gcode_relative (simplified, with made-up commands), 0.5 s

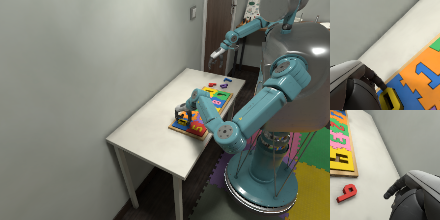R 407 -383 108, 0 0 -100, 88 47 0, 42, tips 15 8 124, 15 86 125, 6 44 74. L 505 157 35, -1 0 -100, -97 22 1, 32, tips 15 -15 124, 15 -81 126, 6 -44 72. Base. Camera 285 982 766, 29 -74 -61, -95 -31 -7

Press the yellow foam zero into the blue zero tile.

T1 G91 G1 X0.0 Y0.0 Z0.0 A0.0 B0.0 C0.0 S41.8
T2 G91 G1 X0.4 Y0.0 Z-0.8 A0.0 B0.0 C0.0 S33.8
T2 M100 (thumb) 0.0 2.3 0.1
T2 M100 (index) -0.1 -2.4 0.0
